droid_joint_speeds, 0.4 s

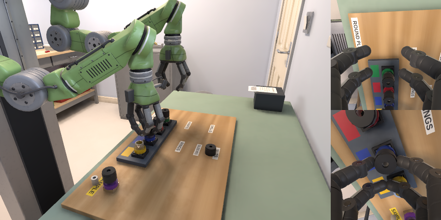R joints -23 -1 48 71 105 165 151, 478 -25 76, 0 0 -100, 93 -38 0, 25, tips 18 -21 146, 18 21 146, -18 6 142, -18 -5 142. L joints 2 -20 90 46 70 -159 -116, 483 216 142, 0 0 -100, 100 -7 0, 41, tips 19 28 146, 18 -29 147, -18 -28 147, -18 28 147. Torso joints 734. Base. Camera 729 -501 374, -33 85 -40, 94 35 -2

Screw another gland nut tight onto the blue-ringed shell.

[-0.01, -0.02, 0.01, 0.00, 0.01, -0.01, 0.31, 0.92, 0.000, 0.000, 0.000, 0.000, 0.000, 0.000, 0.000, 0.000, 0.000, 0.000, 0.000, 0.000, 0.00, 0.00, 0.00, 0.00, 0.00, 0.00, 0.00, 0.67, 0.000, 0.000, 0.000, 0.000, 0.000, 0.000, 0.000, 0.000, 0.000, 0.000, 0.000, 0.000, 0.000, 0.000, 0.000, 0.000]
